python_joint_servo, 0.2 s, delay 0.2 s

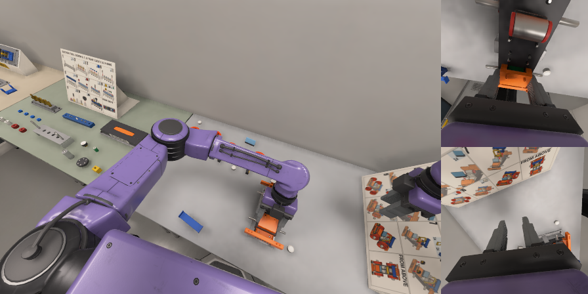R joints 93 86 93 120 54 118 102, 410 -371 1063, 0 0 -100, -96 29 0, 34. L joints 83 3 80 93 -47 -100 -69, 312 -86 933, -34 4 -94, -12 -99 0, 57. Torso joints 816. Base. Camera 121 23 1525, 59 18 -79, 30 -95 0
right.servo_j([1.628, 1.506, 1.630, 2.101, 0.938, 2.055, 1.774])
right.gripper.move(0.034)
left.servo_j([1.442, 0.058, 1.400, 1.616, -0.820, -1.743, -1.196])
left.gripper.move(0.057)
torso.move(0.816)
base.move(0.000, 0.000, 0.000)

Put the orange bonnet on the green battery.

right.servo_j([1.631, 1.502, 1.632, 2.091, 0.937, 2.063, 1.764])
left.servo_j([1.412, 0.054, 1.395, 1.604, -0.850, -1.740, -1.199])
left.gripper.move(0.047)
torso.move(0.813)
